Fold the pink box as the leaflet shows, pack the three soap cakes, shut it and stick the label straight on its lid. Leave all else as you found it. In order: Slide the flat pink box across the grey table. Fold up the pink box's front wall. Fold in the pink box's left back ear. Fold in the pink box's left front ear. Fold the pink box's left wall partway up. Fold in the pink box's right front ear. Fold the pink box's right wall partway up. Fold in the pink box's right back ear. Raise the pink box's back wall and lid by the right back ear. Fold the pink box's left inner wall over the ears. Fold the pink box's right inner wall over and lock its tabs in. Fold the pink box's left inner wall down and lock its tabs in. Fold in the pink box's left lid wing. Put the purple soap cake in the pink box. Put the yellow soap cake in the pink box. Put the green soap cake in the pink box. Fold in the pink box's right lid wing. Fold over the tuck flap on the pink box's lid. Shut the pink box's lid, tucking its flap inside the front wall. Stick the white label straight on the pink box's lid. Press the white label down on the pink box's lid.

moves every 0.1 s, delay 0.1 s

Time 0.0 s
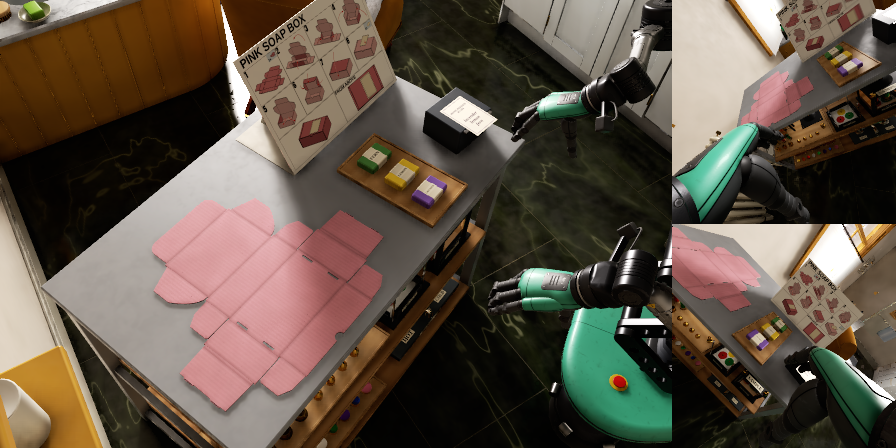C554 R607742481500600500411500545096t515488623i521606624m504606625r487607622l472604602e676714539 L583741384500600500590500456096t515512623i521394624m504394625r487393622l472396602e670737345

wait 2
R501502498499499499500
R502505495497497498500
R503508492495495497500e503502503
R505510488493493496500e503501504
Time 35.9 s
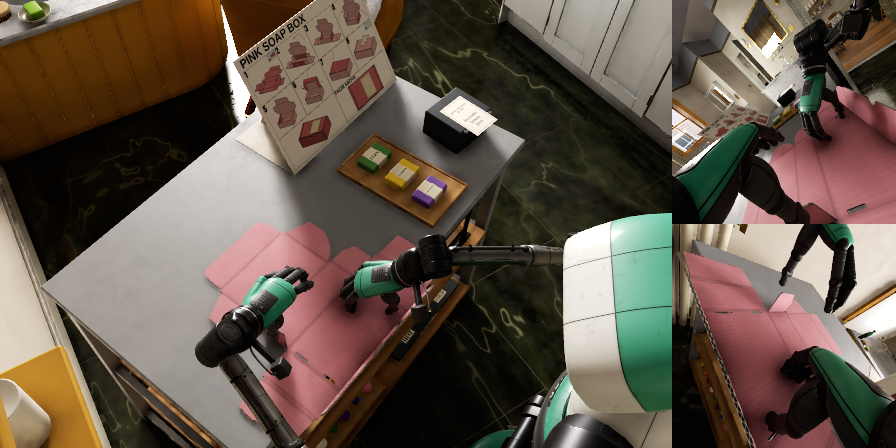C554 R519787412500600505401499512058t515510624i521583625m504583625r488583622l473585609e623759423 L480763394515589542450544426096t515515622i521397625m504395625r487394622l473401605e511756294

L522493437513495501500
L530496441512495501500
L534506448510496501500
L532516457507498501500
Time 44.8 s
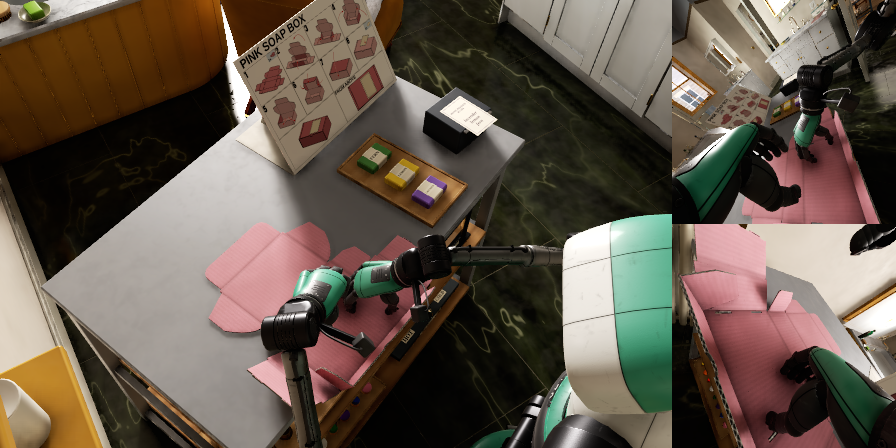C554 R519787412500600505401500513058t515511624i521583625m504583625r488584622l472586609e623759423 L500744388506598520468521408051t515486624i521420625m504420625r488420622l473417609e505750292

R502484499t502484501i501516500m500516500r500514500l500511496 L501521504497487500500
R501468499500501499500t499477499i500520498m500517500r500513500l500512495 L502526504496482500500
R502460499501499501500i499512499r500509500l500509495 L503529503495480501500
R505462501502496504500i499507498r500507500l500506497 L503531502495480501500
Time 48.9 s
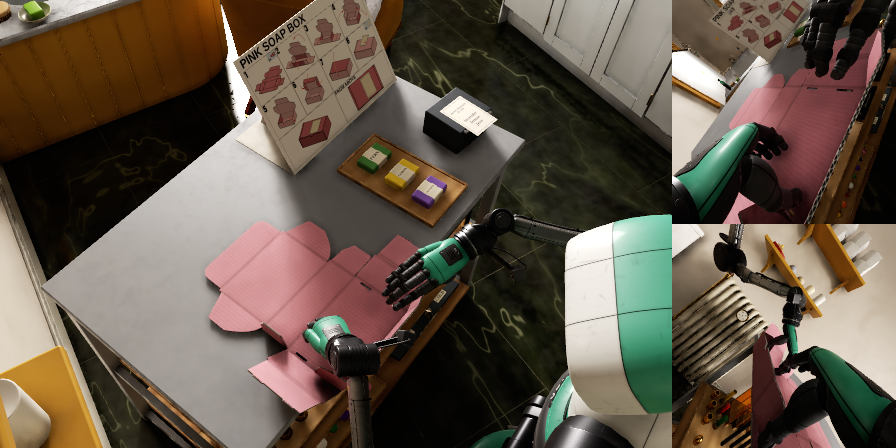C554 R537776413440578483443443441096t516487623i521602625m504606625r487607622l472604603e657757418 L500787387494600500536502407058t515490625i521417626m504417625r488417622l473415609e519763284

R470491500t498501500e474504508
R471494492t497501500
R474497485 Lt504493501
R478501479t497503501
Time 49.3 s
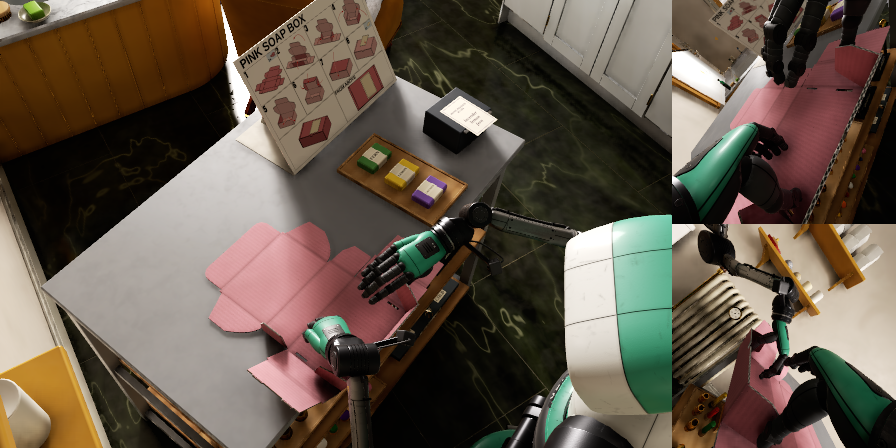C554 R524772412440578483442443441096t516486622i521602625m504606625r487607622l472604603e644759421 L500787387494600500536502407058t515490624i521417626m504417625r488417622l473415609e519763284

R484504475 Li501493500
R491506474t499503501
R496507480t500503501 Lt504493500
R498506489t501503501 Li500494499
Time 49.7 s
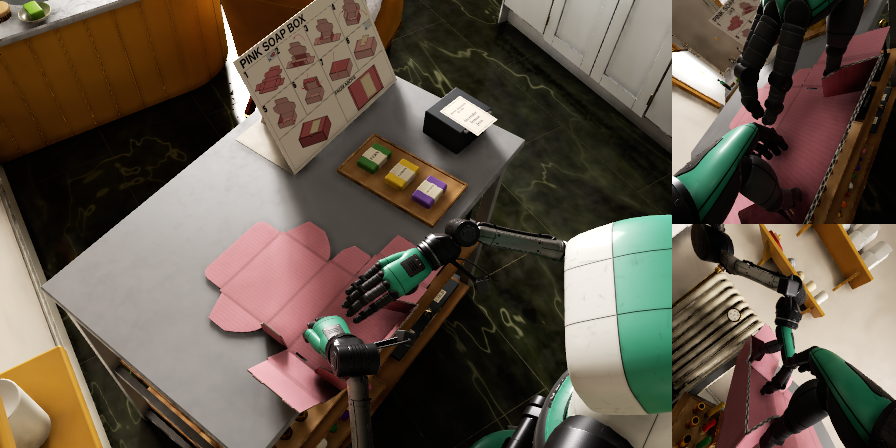C554 R519773401440578483442444441096t513488623i521602625m504606625r487607622l472604603e641762419 L500787387494600500535502407058t515490625i521417626m504417625r488417622l473415609e519763284

R498504496t502502501
hold
Rt502501500
Rt502501500
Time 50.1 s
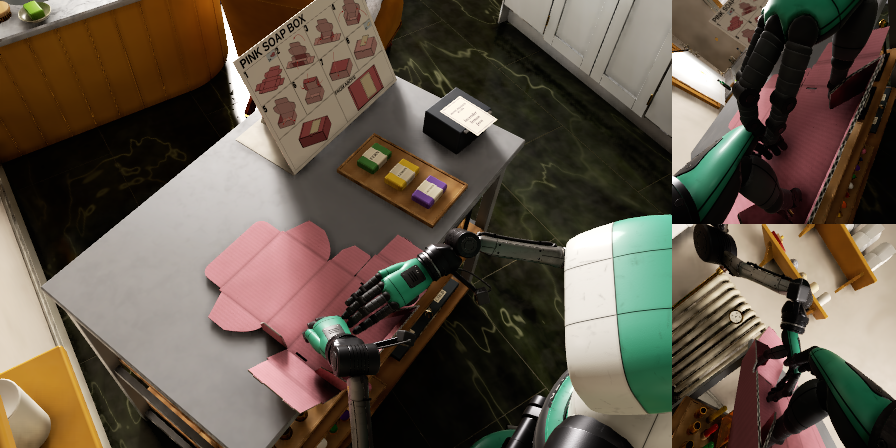C554 R519774399440578483442443441096t513489623i521602625m504606625r487607622l472604603e641762418 L500787387494600500535502406058t514490624i521417625m504417625r488417622l473415609e519763284

Rt503500500
Li500494501
Lt505492500
R498503501
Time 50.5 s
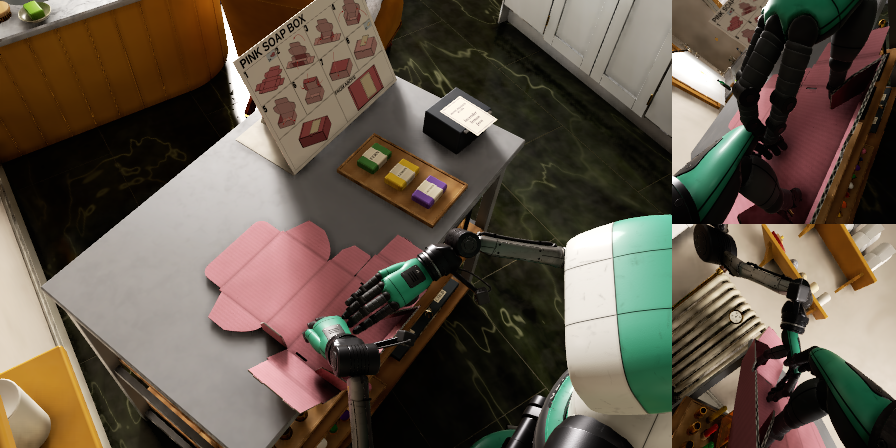C554 R519774399440578483443443441096t515489623i521602625m504606625r488607622l472604603e641762418 L500787387494600500535502406058t514490624i521417625m504417625r488417622l473415609e519763284

hold
Rt501499499 Lt505492501
Rr500499499 Li501495501
Rt501498499
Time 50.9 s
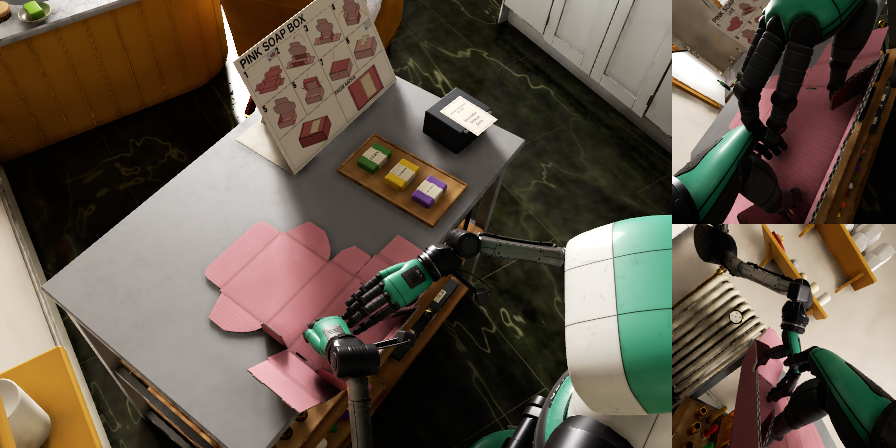C554 R519774398440578483443443441096t516488623i521602625m504606625r487607622l472604603e641762418 L500787387494600501535503406058t514490624i521417625m504417625r488417622l473415609e519763284

Rt500497499
R497502503t500504501i500499500m500497500r500497500l500498501 Li501495500
R497500508t500512502i500494500m500492500r500491500l500494503
R498498514t500516502i500491500m500488500r500487501l500490505 Lt506492500
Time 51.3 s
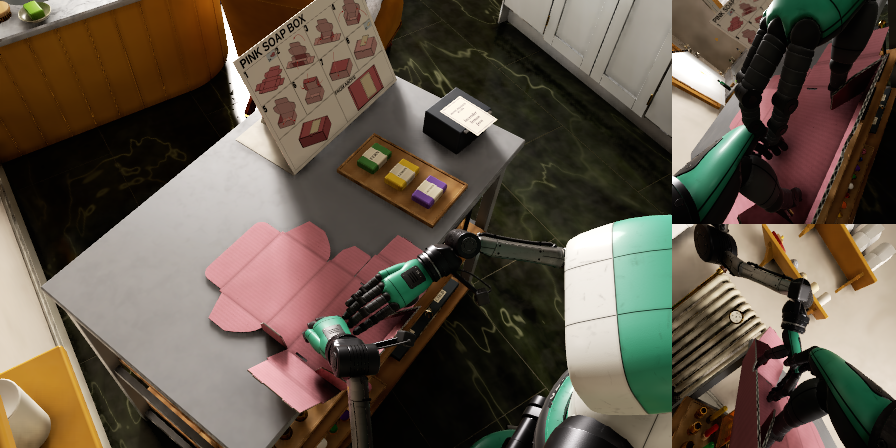C554 R519774398440578483443443441096t515487622i521601626m504606625r487606621l472603603e641762418 L500787387494600501535503406057t515490625i521417626m504417625r488417622l473415609e519763284

R501497522m500488500r500487500l500489505
R505496529499499500500i500492499m500488500r500487500l500488503 Li500495499
R512496537497498498500i500490500m500488500r500488500l500489501
R520497541494497497500t500501498i500490500m500488500r500495500l500495500
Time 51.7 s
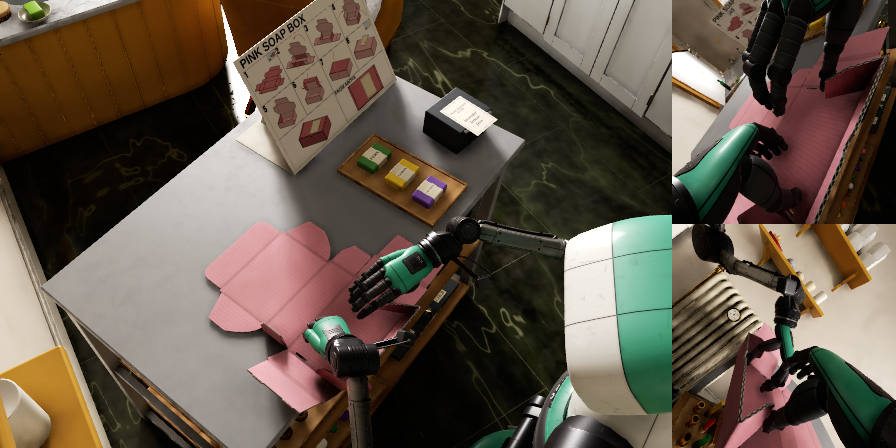C554 R520772407440578483443443441072t515504626i521591626m504592625r487590621l473589609e642760420 L500787387494600500535502406058t515490624i521417626m504417625r488417622l473415609e519763284

R530499545490500497500t500507500i500496500m500495500r500495500l500498500 Lt506491500
R538501545487504498500t500510500i500496500m500496500r500497500
R544505540485513500500t500505500l500499500 Li500495501
R548509533486522501500t500504500
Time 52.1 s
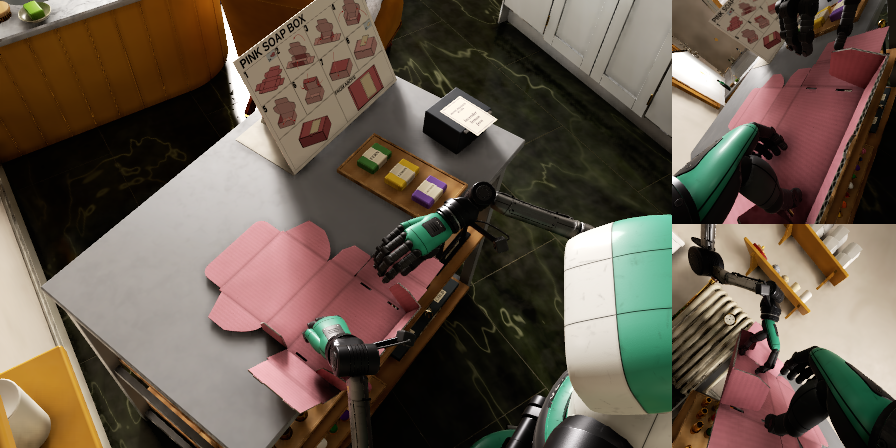C554 R536770426441576472440436452056t515511625i521582626m504581625r488582621l473583610e654757419 L500787387494600500535502406058t515490624i521417625m504417625r488417622l473415609e519763284

R546515522490527503500t500502500i500498500m500498500r500499500
R540519513493528504500t500509499i500495499m500497499 Li500496501
R530519507496523503500t500501500i500499500m500499500e532502449
R519515504499516501500i501501500m500501500
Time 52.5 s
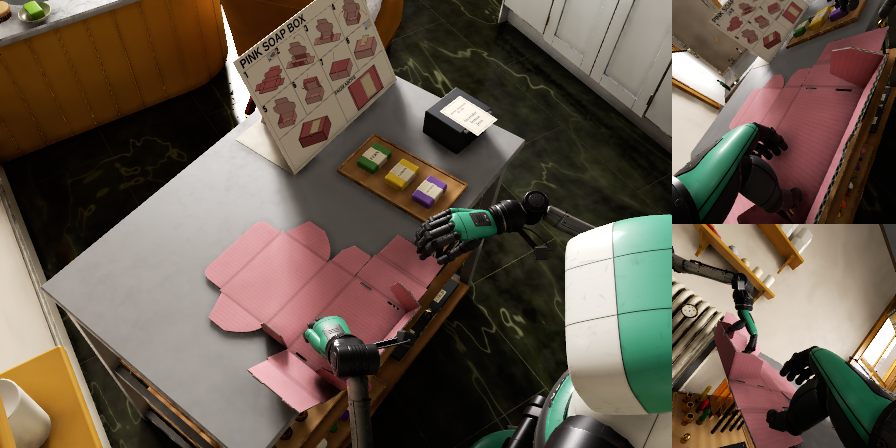C554 R555776434429569486432428486047t515516624i520577625m504578625r488580622l473582609e673758398 L500787387494600500535502406058t515489624i521417626m504417625r488417622l473415609e519763284

R508509502500508500500 Lt506491501
hold
R498502502i500501500
Lt507491500i501496500
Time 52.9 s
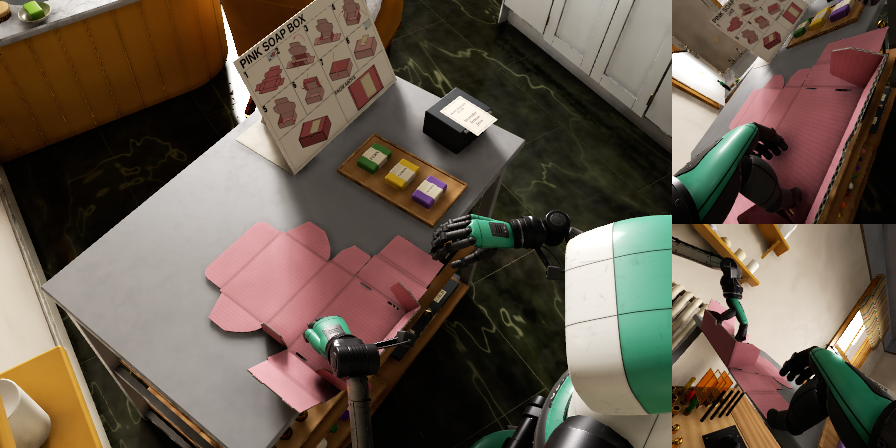C554 R558778435427568494432427493051t515514625i521579626m504580625r488580622l473582609e675758393 L500787387494600500535502406057t515489625i521417626m504417625r488417622l473415609e519763284

R498503502
R497510502499501500500
R497519502499502500500
R496526503500502499500 Li500496500
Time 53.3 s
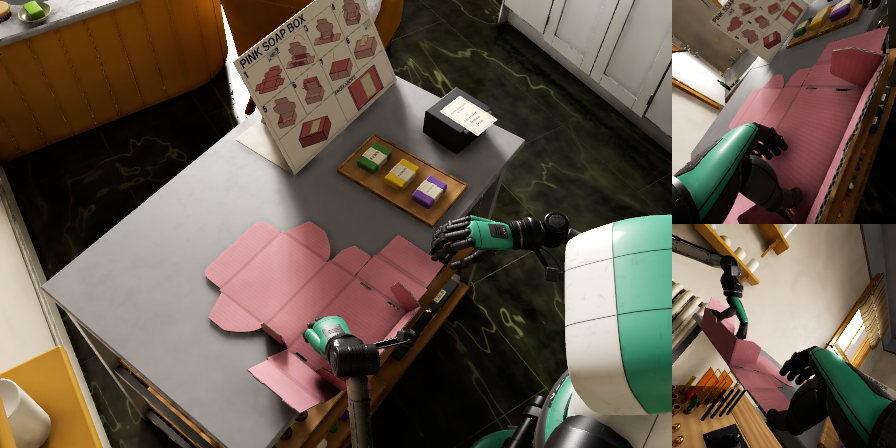C554 R558782435427568494432427494051t515514625i521580626m504580625r488580622l473582609e674759391 L500787387494600500535502406057t515490625i521417626m504417625r488417622l473415609e519763284

R494529505500502499500
R487520509500502500500 Lt506490500
R481508512 Li500497500
R480496513500499499500
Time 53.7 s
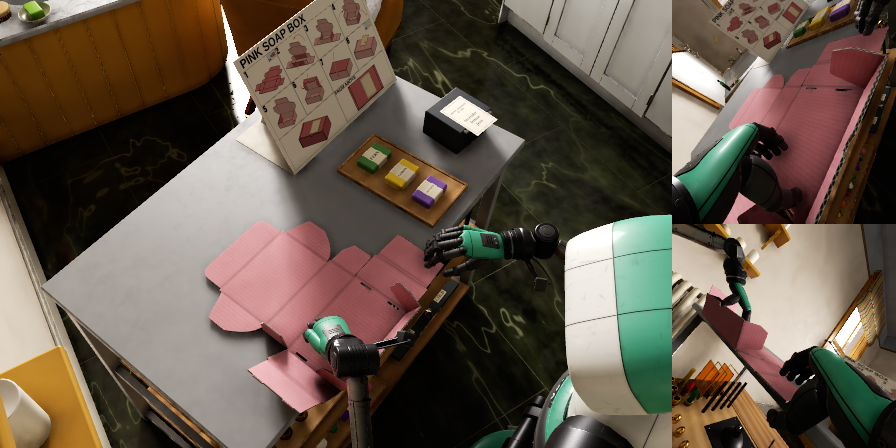C554 R554789438427568496432427496051t515514625i521580626m504580625r488580622l473582609e668764392 L500787387494600500535502406057t515489625i521417625m504417625r488417622l473415609e519763284

R483488510500496499500e493497525 Lt507490500
R488479505500491499500e497492527 Li500497500
R491473499499487500500e497490528
R491469496499484500500t500501500
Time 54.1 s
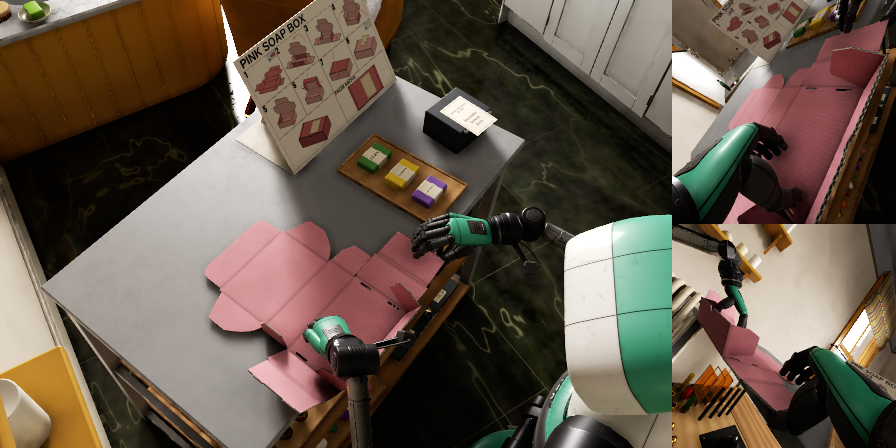C554 R549780439428568488433427487052t515513625i521580626m504580625r488580622l473582609e666761403 L500787387494600500535502406058t515490625i521417625m504417625r488417622l473415609e519763284

R488470494500482500500
R484472492500480500500
R482473490500480499500
R478473487501480496500t500502500
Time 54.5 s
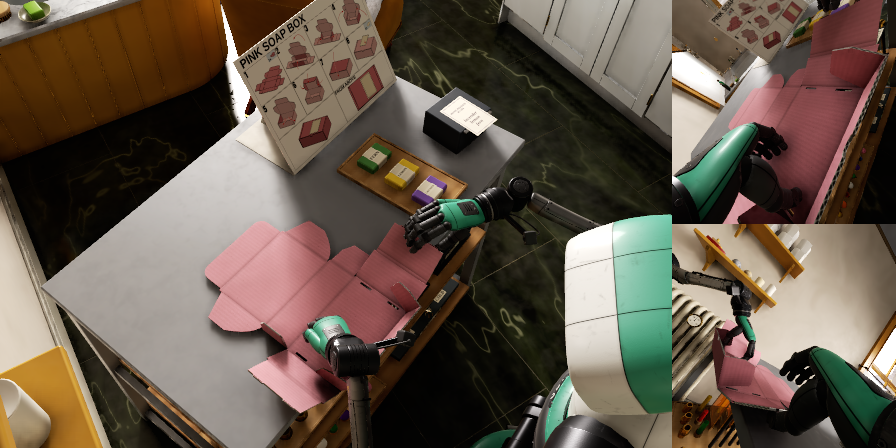C554 R545769435433568471438427471052t515512625i521580626m504580625r488580622l473582609e661758413 L500787387494600500535502406058t515490625i521417625m504417625r488417622l473415609e519763284

R475473484504480493500 Li500498501
R471477481507482490500t500503500
R468481478508485489500 Lm499500500
R466486475510488489500t500503499 Li500498500
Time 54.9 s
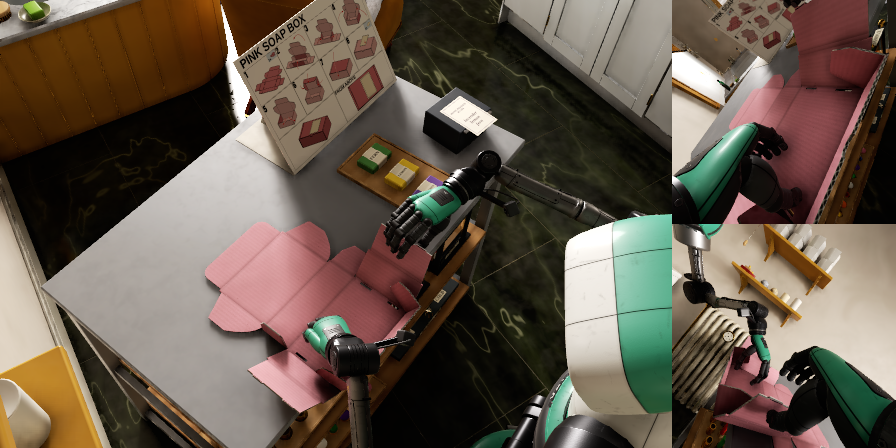C554 R535758427452578460441437449052t515513625i521580626m504580625r488580622l473582609e647753427 L500787387494600500535502406057t515490625i521417626m504417625r488417622l473415609e519763284

R466491473511489489500 Lt507490499m500500499
R466497473510490490500 Lm501500500
R468501475509492492500
R476504480506496495500
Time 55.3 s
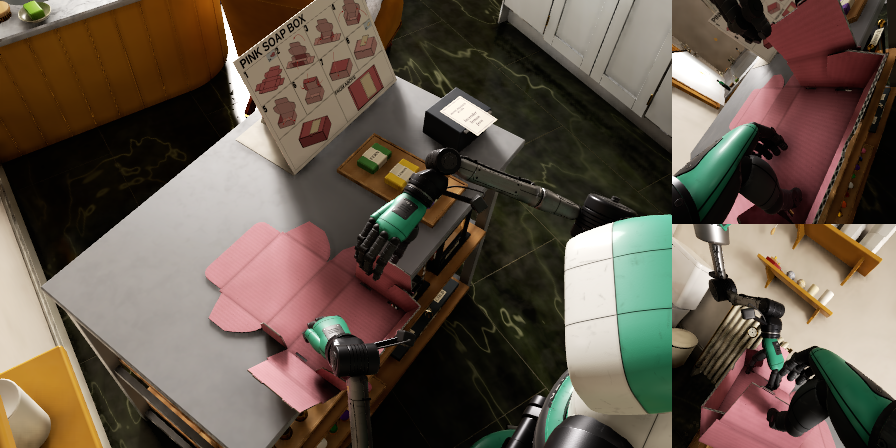C554 R521756414473591467442458430050t515514624i521580626m504580625r488580622l473582609e623747435 L500787387494600500535502406058t515490624i521417625m504417625r488417622l473415609e519763284

R484505486503499497500t499501500 Lt507489500
R491505494
R495503499t499502501 Lt507489501i500499501
hold
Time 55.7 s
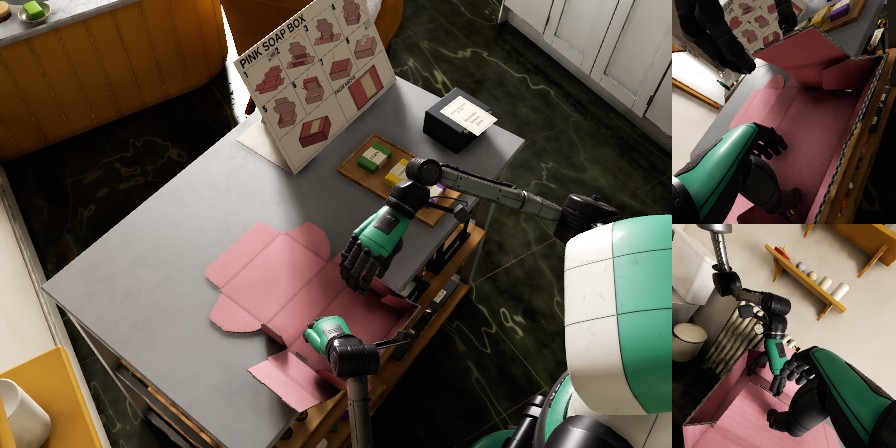C554 R518757410476592470442462428051t515514624i521580626m504580625r488580622l473582609e618747434 L500787387494600500535502406058t515490624i521417625m504417625r488417622l473415609e519763284

hold
Li500499500
hold
R499502504t500501500i500497500m500497500r500497500l500498500 Lt507488500
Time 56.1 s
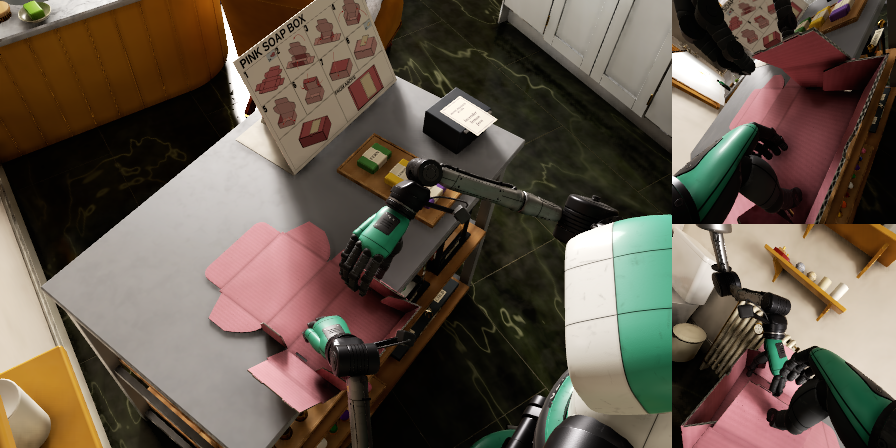C554 R518757409476592470442461428050t515514625i521580626m504580625r488580622l473582609e618747434 L500787387494600500535502406058t515490624i521417626m504417625r488417622l473415609e519763284

R504500516497501502500t500500499i500495500m500495500r500495500l500495500e510498503
R510499529494502505500i500495500m500495500r500495500
R514501541492504507500t500504500i500499500m500500499r500495500l500495500
R513505548490504508500t500508500i500499500m500501500
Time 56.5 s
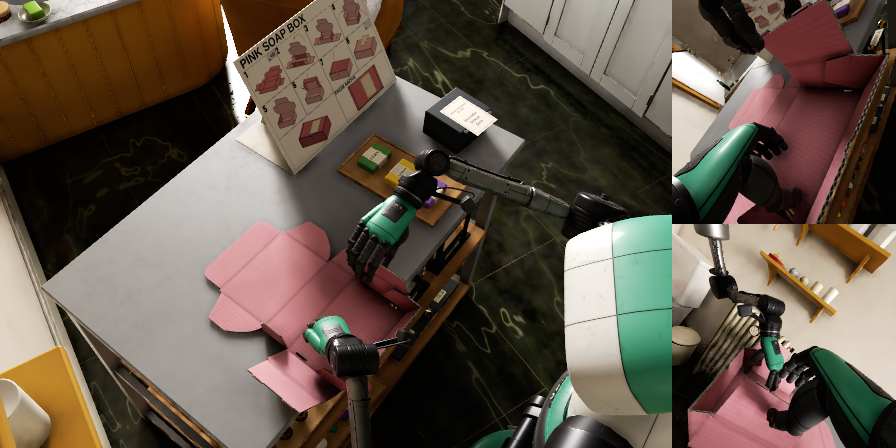C554 R521756417470589466443455432046t515514624i521575626m504575625r488576622l473578609e622747435 L500787387494600500535502406058t515490624i521417625m504417625r488417622l473415609e519763284

R508509549489504509500t500510499i500497499m500500499r500497500l500497500
R503512546490505509500t500509499i500496499m500497500r500501500l500501500 L500521499
R497513542491505508500t500508499i500495499m500496500r500501500l500501500 L500518499
R490513540492504507500t500507499i500495500m500496500 L500513500
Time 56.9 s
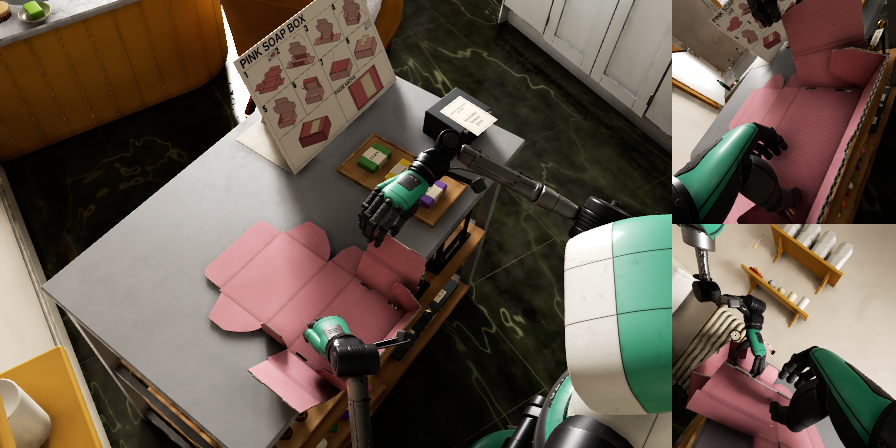C554 R524759438454577455446436445033t516525623i521572625m504574625r488574622l472576609e625750433 L500787387494600500535502406057t515489624i521416625m504417625r488417622l473415609e519763284

R484512538494504505500t499494501i500502501m500500501 L499507501i500501500
R482512535496504504500 L499501502
R484512529497504503500 L502497504
R488513521498503502500t500497500 L505494507t503495500
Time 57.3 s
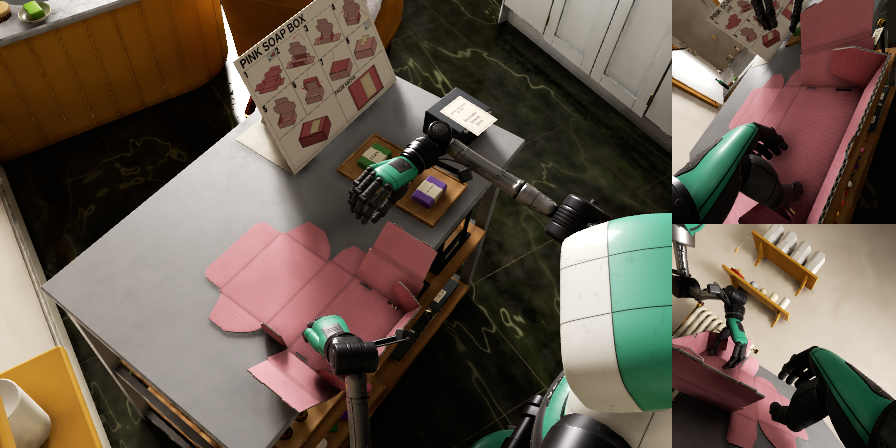C554 R517764453446569452448428454038t515521624i521573626m504574626r488574622l472576609e613746433 L500786388495600499535501406048t521480625i521417625m504417625r488417622l473415609e519763285

R493514512 L509495510t496506500
R497516505 L511500510t494510500
R499515502 L509506508
R499512501 L505510505t497506500
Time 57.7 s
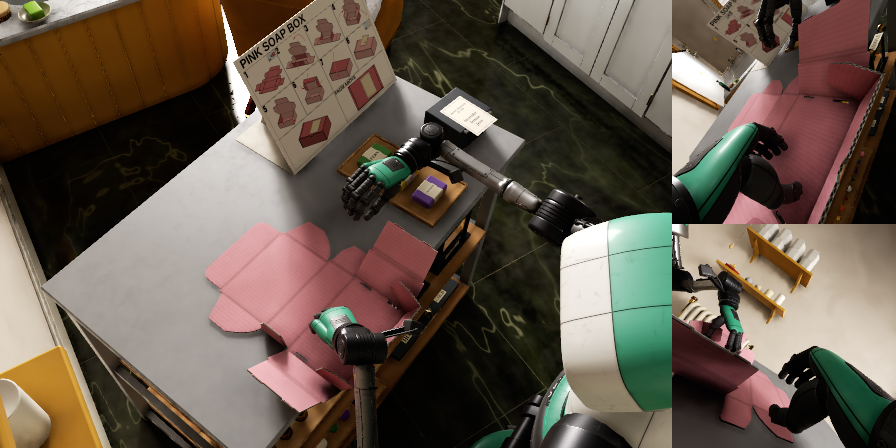C554 R516770457445569452448427455039t515520624i521574626m504574626r488574622l472576609e606744433 L504786392495600500535502407055t516487625i521417625m504417625r488417622l473415609e520764288

R499509500 L502512502
R499508499 L501515500
R499508499500500500500 L501518499
R498507500 L501521499
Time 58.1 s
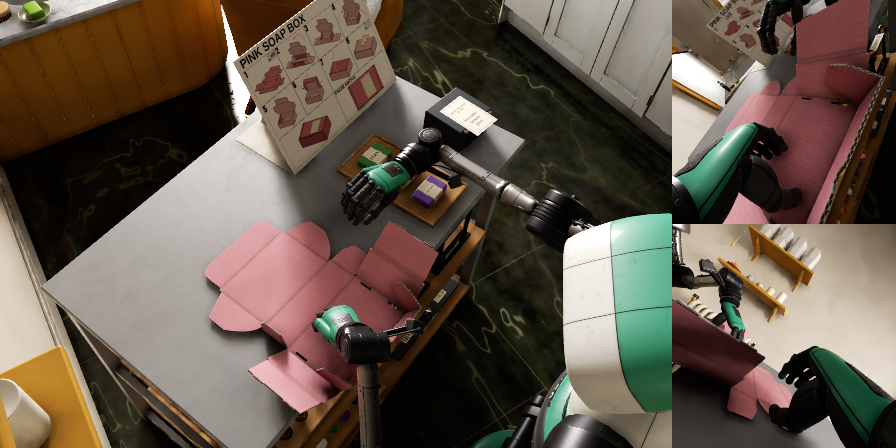C554 R515772456445569452449427455039t515520624i521574626m504574626r488574622l472576609e605743432 L504787393494600501536503407057t515490624i520419625m504417625r488417622l473415609e521764289

R498505501
Li501497501m499500500
Li502497501m499499500
Lt502498500i502496501
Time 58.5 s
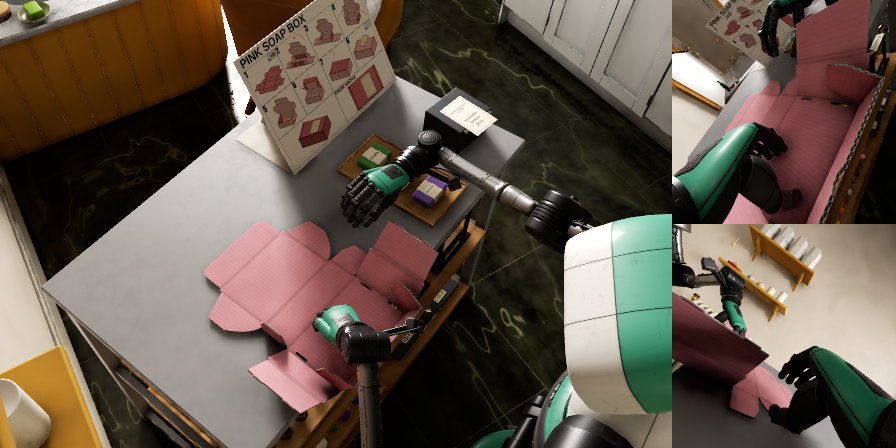C554 R515773456445569452449427455039t515520624i521574626m504574626r488574622l472576609e604743432 L504787393494600501536503407057t514490624i520419625m504417625r488417622l473415609e520764289

hold
Lt502498501
L500521498i503495500
R499501502 Lt502497501m501500500
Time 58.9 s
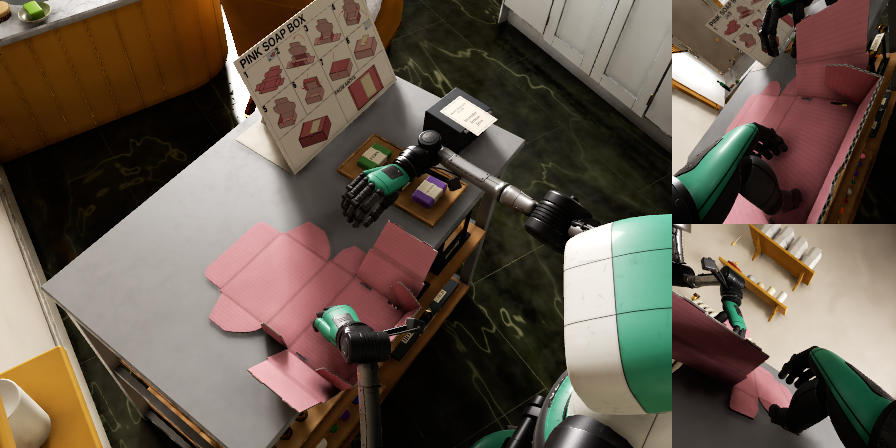C554 R515773456445569452449427455039t515520624i521574626m504574626r488574622l472576609e604743432 L504787393494600501536503407057t514490624i520419625m503417625r488417622l473415609e520764289

hold
Lt502497501i503495501
Lt503497501i502496501
hold
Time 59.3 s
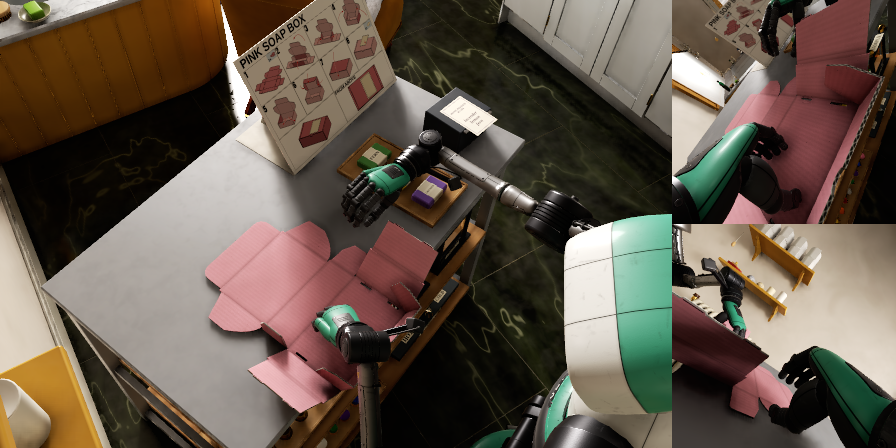C554 R516773456445569452449427455039t515520624i521574626m504574626r488574622l472576609e605743432 L504787393494600501536503407059t514490624i522417625m504417625r488417622l473415609e520764289

R498506501 L501521498500500501500t503496501
R498512500 L501521498503500504500
R496517499 L501521497506501508500t504496501i501497500
R494518497 L502521497507501511500
